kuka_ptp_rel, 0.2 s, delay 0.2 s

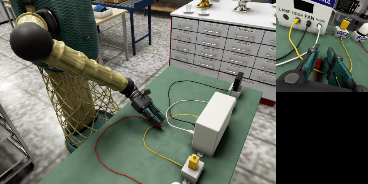R joints 106 30 38 119 12 74 133, 785 -156 909, 89 -12 -44, -13 -99 0, 22. Torso joints 710. Camera 1130 -725 1583, -50 62 -60, 81 59 -6

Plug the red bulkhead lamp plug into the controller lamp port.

PTP_REL {A1 -0.26, A2 -0.04, A3 -0.03, A4 -0.25, A5 -0.33, A6 -0.06, A7 0.12}
